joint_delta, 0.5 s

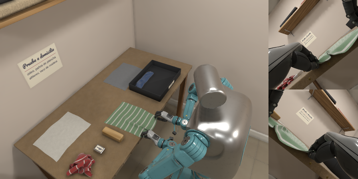R joints 52 30 -110 114 -52 -100 106, 439 -94 811, 76 -1 -64, 64 0 76, 0, tips 16 41 123, 21 53 124, 4 53 124. L joints 45 32 -102 114 -56 -94 103, 440 94 810, 77 0 -64, -64 0 -77, 0, tips 15 -39 125, 24 -51 126, 4 -49 126. Torso joints 267. Base. Camera -4 780 2006, 43 -60 -68, -84 -54 -6

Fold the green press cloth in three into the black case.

R521518521543519506470500t501508497i499495498m500500500 L518517520543521505468500t501483494i497512495m500505498
